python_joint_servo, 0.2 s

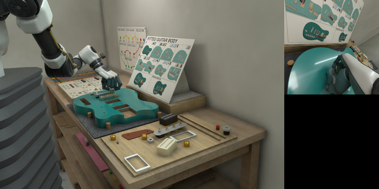R joints 38 -3 50 -37 -102 111, 523 -305 908, 1 0 -100, -36 -93 0, 17, tips 15 24 107, 17 69 108, 6 44 67, -10 42 58, -22 40 53. Torso joints 457. Base. Camera -728 -536 1272, 95 6 -30, 4 -100 -7
arm.servo_j([0.672, -0.059, 0.868, -0.651, -1.781, 1.929])
arm.gripper.move(0.017)
arm.move_thumb(0.015, 0.024, 0.107)
arm.move_index(0.017, 0.069, 0.108)
arm.move_middle(0.006, 0.044, 0.067)
arm.move_ring(-0.010, 0.042, 0.058)
arm.move_little(-0.022, 0.040, 0.053)
torso.move(0.457)
base.move(0.000, 0.000, 0.000)

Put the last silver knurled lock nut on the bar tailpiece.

arm.gripper.move(0.016)
arm.move_thumb(0.017, 0.025, 0.107)
arm.move_index(0.018, 0.068, 0.108)
arm.move_middle(0.006, 0.044, 0.073)
arm.move_ring(-0.010, 0.041, 0.062)
arm.move_little(-0.022, 0.040, 0.056)
